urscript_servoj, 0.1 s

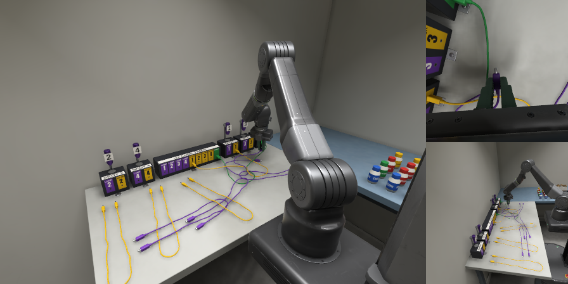R joints 23 57 74 -12 42 51, 588 -332 74, 8 -18 -98, -91 -41 0, 11. Torso joints 495. Base. Camera -173 452 585, 78 -48 -40, -53 -85 -2
servoj([0.4088, 0.9868, 1.2862, -0.2063, 0.7311, 0.8860])
rq_move(230)
set_torso([0.495])
set_base([0.000, 0.000, 0.0000])

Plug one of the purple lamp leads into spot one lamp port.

servoj([0.3768, 0.9688, 1.3154, -0.1438, 0.6833, 0.5890])
rq_move(255)
set_base([0.000, 0.000, 0.0001])
